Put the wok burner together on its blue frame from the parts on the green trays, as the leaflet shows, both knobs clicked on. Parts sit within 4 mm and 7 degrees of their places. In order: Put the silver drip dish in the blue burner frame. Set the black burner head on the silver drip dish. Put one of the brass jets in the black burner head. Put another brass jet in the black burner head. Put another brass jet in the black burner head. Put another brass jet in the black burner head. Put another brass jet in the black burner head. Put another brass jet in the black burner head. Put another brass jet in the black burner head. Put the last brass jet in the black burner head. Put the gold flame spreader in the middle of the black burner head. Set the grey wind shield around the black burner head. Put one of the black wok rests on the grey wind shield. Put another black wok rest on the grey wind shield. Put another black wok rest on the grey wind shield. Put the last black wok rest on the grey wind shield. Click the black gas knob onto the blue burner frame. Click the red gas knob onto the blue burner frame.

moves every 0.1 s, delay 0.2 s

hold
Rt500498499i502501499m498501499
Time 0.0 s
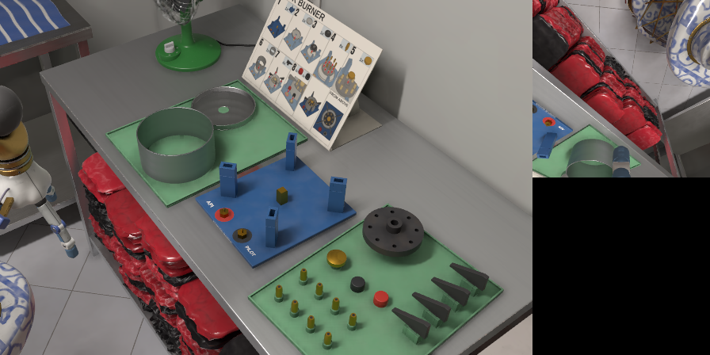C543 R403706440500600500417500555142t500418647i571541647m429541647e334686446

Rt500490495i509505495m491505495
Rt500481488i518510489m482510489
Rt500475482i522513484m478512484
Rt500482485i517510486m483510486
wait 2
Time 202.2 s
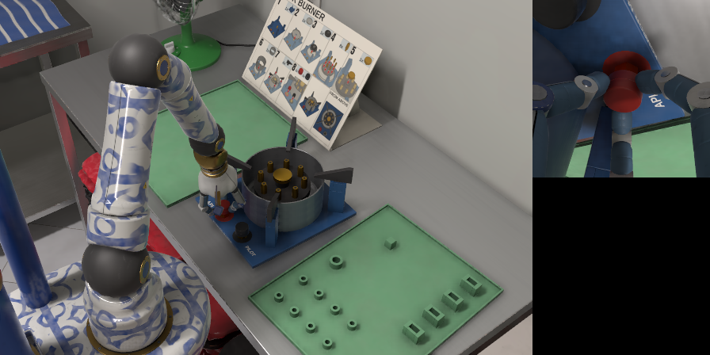C543 R476779526510598519410501544024t500481645i518511646m482511645e449648478

R500508499
hold
Rm530482479
R500503499
R500499499
R500497499
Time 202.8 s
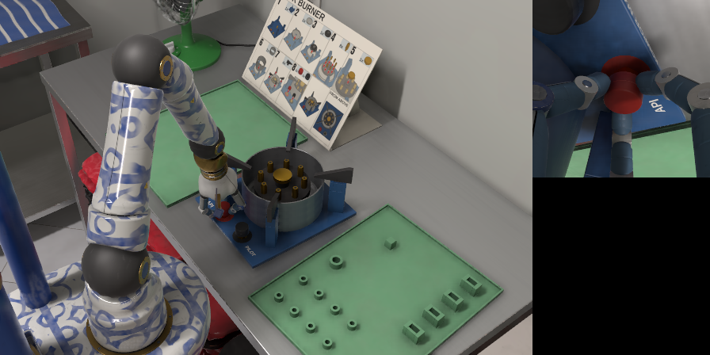C543 R476780526510598520410501543024t500482645i517511645m482511645e450649478

R500495499
R500495499
R500495499
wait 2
R500497499t500512495i483490491m516491492
R500498499t500499500i499500500m501500500
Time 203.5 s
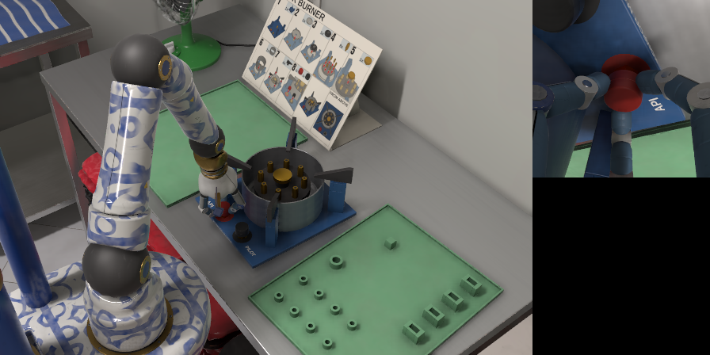C543 R476780526510598519410501544024t500482645i518511646m482511646e449649478

R500498499i501500500m499500500
Rt500499500i501501500m499501500
Rt500499499i501500499m499500499
Rt500498499i502501499m499501499
Rt500494500i504502499m496502499
R500500500t500494501i504502500m496502500
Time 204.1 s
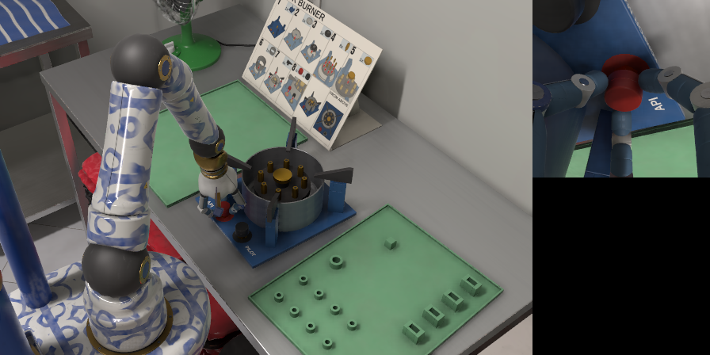C543 R476780526510598519410501544030t500479645i520513646m479512646e449649478

R500499500i503501501m497501501
R500492500
R500482500t500495501i504501501m497502501
R500470500t500490501i508504500m492505500e485487481
R500460500t500485501i512507500m488507500
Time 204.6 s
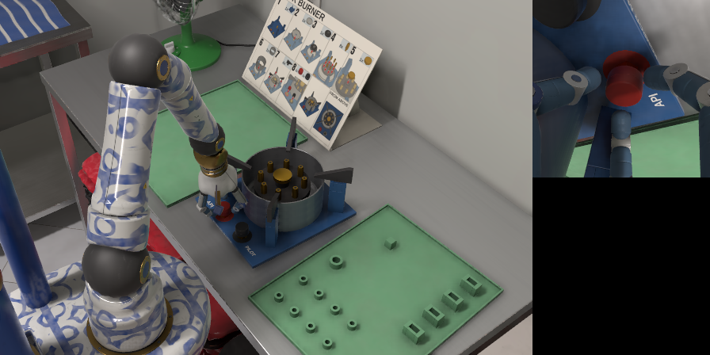C543 R476776526510598519410501543041t500472646i525515647m475514647e448647475

R500452500t500483500i515509500m485509500
R500448500
R498447500498500501500
R495447500497500501500t500497500
R489449498494500503500
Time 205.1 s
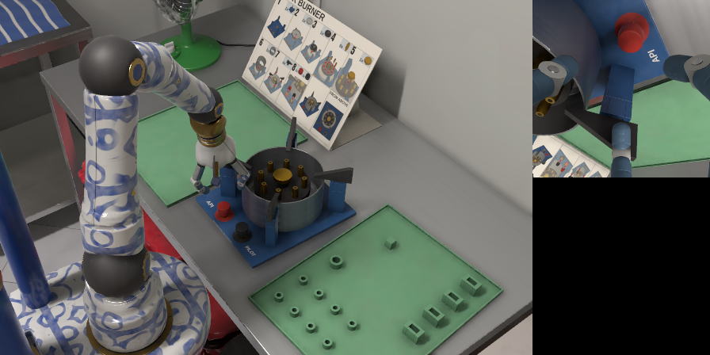C543 R475751526509598519410500544078t500453647i541524647m459524647e441638458

R482451495491500504500
R479457494490499505500
R480463495490499505500
R485473496492500504500
R490483498494500503500
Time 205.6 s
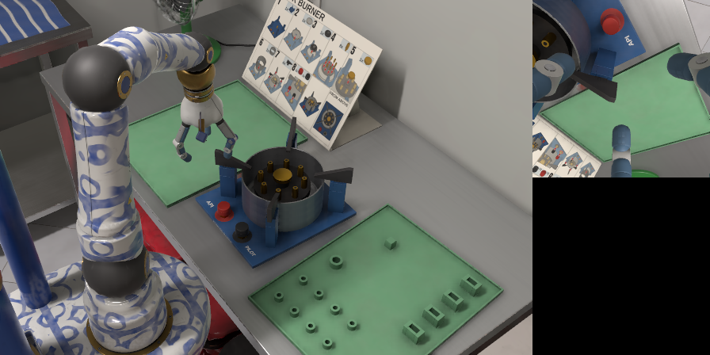C543 R467727523503600505410500543081t500452647i542524647m458524647e439635448

R495492499
hold
hold
hold
hold
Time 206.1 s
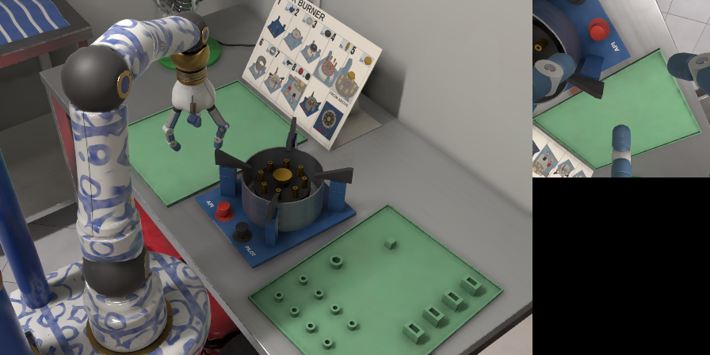C543 R464722522500600500410500543081t500452647i542524647m458524647e439636448

hold
hold
hold
hold
hold
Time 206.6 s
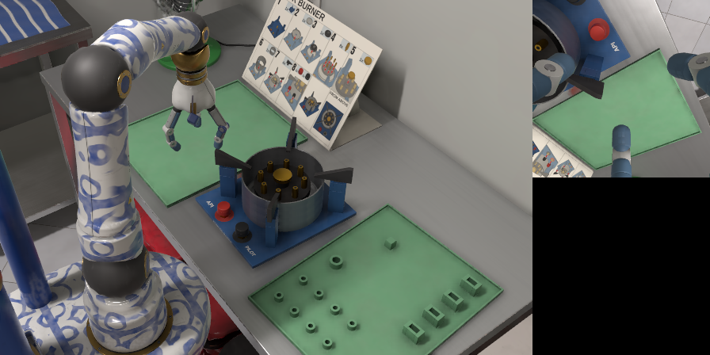C543 R464722522500600500410500543081t500452647i542524647m458524647e439636449

done
